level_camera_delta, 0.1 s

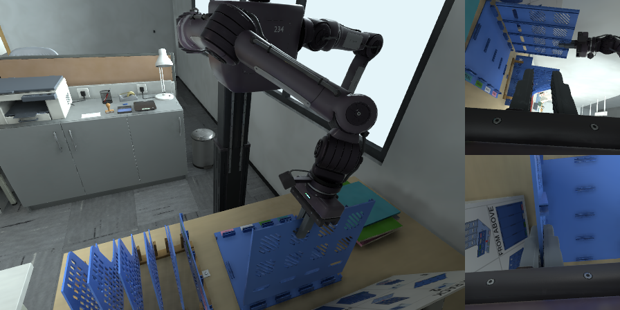R 175 437 382, -16 98 -5, -32 0 95, 3. L 456 461 835, -39 14 -91, -6 -99 -13, 20. Base. Camera 728, 2 53 85, 100 -4 0

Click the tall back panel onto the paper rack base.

R500505498500499500497 L499500500500500500500 B500500500
